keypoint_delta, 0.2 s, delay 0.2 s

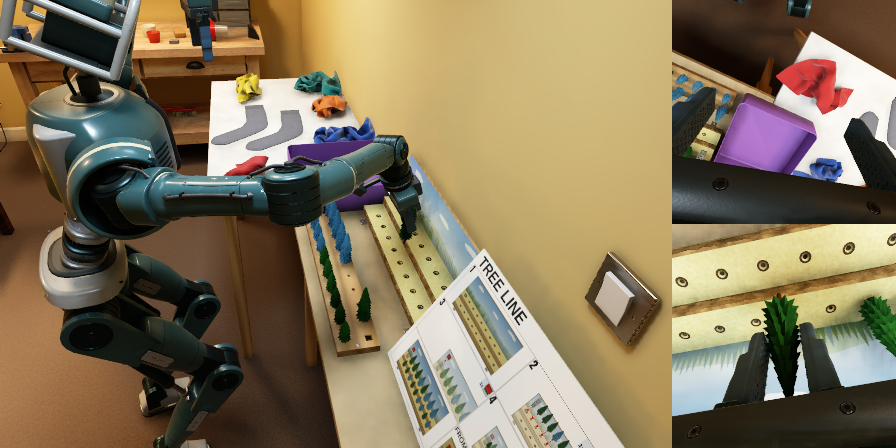R 188 632 845, 32 94 10, -25 -1 97, 27. L -292 312 1053, 0 100 0, -43 0 90, 110. Base. Camera 758, 2 61 80, 100 -3 0

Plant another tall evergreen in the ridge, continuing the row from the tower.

R537503564499500508500500499 L500500500500500500500500500 B500500500
